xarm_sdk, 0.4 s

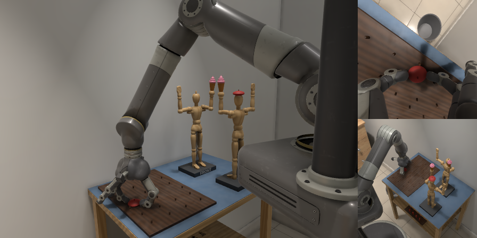R 494 340 15, 2 3 -100, 64 76 4, 39, tips 0 -32 158, 30 118 163, 0 30 160, -30 115 165. Camera -278 472 454, 91 -36 -19, -37 -93 -3
arm.set_servo_cartesian([494.2, 340.5, 14.6, 177.8, -0.2, 139.9])
arm.set_gripper_position(217)
arm.move_thumb(0.0, -32.2, 157.8)
arm.move_index(30.3, 118.0, 162.8)
arm.move_middle(0.0, 30.0, 160.1)
arm.move_ring(-30.3, 114.9, 165.4)

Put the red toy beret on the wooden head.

arm.set_servo_cartesian([494.7, 340.2, 18.6, 177.7, -0.3, 139.8])
arm.set_gripper_position(125)
arm.move_thumb(0.0, -28.1, 156.7)
arm.move_index(30.3, 105.9, 170.8)
arm.move_middle(0.0, 25.4, 158.4)
arm.move_ring(-30.3, 111.4, 167.8)
